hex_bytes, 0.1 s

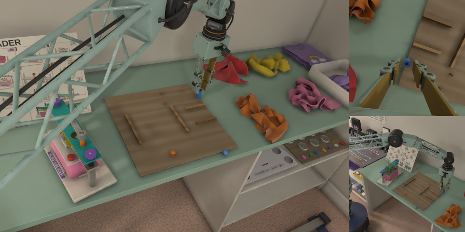R 220 711 1020, 0 100 -1, -80 0 -60, 37. Base. Camera 780, 10 66 75, 99 -14 0

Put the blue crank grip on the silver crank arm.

800801834800800800CAA800800800
